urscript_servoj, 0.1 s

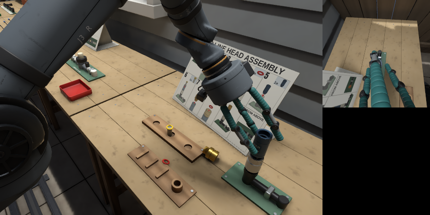R joints 82 -73 48 95 -76 54 80, 496 -409 181, 5 -65 -76, -82 -46 34, 60. Torso joints 825. Base. Camera 45 -420 557, 67 46 -59, 55 -83 -2
servoj([1.4284, -1.2755, 0.8321, 1.6604, -1.3206, 0.9384, 1.3876])
rq_move(135)
set_torso([0.825])
set_base([0.000, 0.000, 0.0000])

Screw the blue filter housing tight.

servoj([1.3577, -1.0488, 0.7592, 1.5999, -0.8931, 0.8348, 0.9277])
